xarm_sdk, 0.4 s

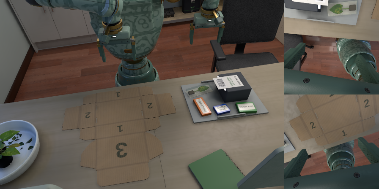R 474 -2 1029, 0 0 -100, 0 -100 0, 110. L 315 366 981, -1 0 -100, 0 -100 0, 110. Base. Camera 1160 137 1510, -70 -7 -71, -1 100 -8
right.set_servo_cartesian([474.2, -2.1, 1028.6, -180.0, 0.2, 0.0])
right.set_gripper_position(850)
left.set_servo_cartesian([315.1, 366.3, 980.5, -180.0, 0.3, 0.0])
left.set_gripper_position(850)
base.move(0.0, 0.0, 0.0)

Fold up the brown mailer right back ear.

right.set_servo_cartesian([473.5, -1.0, 1028.9, -180.0, 0.1, 0.0])
left.set_servo_cartesian([314.6, 367.4, 980.3, -180.1, 0.3, 0.0])
base.move(7.4, -5.2, -0.2)
